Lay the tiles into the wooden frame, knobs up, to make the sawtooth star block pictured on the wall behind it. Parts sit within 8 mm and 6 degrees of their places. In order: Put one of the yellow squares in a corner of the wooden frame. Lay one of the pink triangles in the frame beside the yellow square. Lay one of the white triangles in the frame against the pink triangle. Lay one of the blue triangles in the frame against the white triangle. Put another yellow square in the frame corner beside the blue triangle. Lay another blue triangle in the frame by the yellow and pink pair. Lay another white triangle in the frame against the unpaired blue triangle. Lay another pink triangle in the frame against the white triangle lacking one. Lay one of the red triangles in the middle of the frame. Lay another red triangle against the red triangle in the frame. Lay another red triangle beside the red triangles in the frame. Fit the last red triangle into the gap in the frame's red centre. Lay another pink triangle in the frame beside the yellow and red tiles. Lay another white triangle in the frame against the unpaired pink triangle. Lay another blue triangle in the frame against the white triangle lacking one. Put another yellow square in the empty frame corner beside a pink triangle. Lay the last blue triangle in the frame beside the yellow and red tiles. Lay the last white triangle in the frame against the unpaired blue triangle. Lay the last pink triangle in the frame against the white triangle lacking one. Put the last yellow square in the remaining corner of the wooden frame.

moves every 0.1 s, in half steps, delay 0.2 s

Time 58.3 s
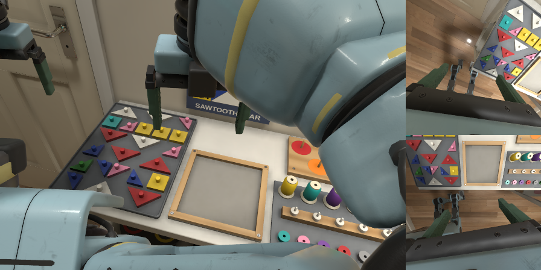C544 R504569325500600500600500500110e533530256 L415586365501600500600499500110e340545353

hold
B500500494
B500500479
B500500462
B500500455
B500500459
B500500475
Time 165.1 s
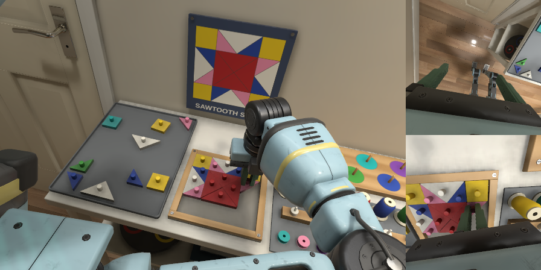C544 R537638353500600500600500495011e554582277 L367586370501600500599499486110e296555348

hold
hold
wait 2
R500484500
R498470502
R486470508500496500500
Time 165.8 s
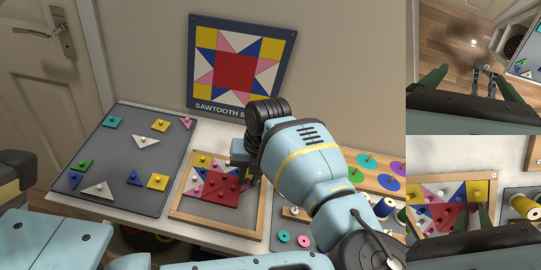C544 R537638353500600500600500495023e554582277 L367586370501600500599499486110e296555348

R469478515500494500500
R440480528500490500500
R414482542500484500500
R401484548500482500500
R399488548500482500500e476500581
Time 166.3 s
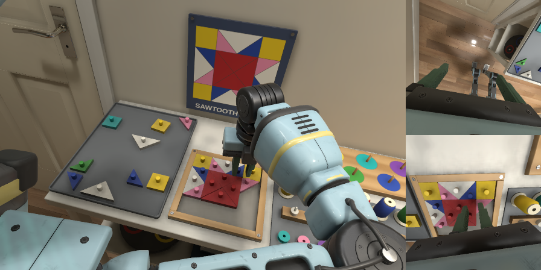C544 R528630357500600501600500501023e553582286 L367586370501600500599499486110e296555348

R401492546500482500500e469498584
R401492546500482502500e463500585
R401496546500482502500
R403496546502482500500
R403500544502482500500
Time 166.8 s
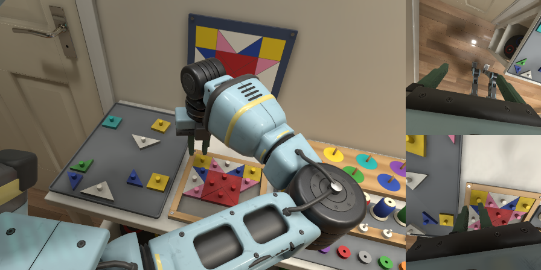C544 R501627370500600500598500518023e544583309 L367586370501600500599499486110e296555348

R403500544500484500500
R410504541500484500500e439496571
R421508537500486500500
R443510527500490502500
R467512515502494502500
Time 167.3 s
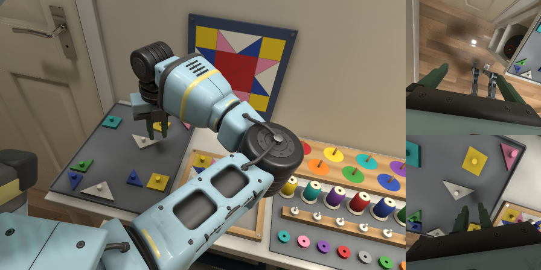C544 R475628382501600500594499534023e528583329 L367586370501600500599499486110e296555348

R487508506
hold
R500500502500500500500
hold
R500500500
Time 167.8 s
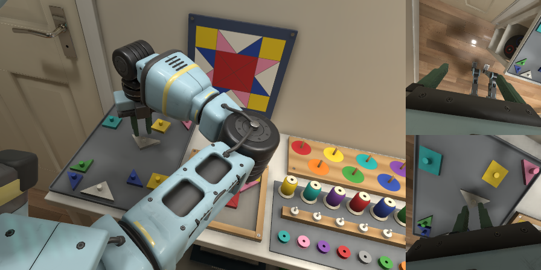C544 R469629385500600501593500537023e525584332 L367586370501600500599499486110e296555348

R500502498
R500512498
R500524500
R500532500
R500532498
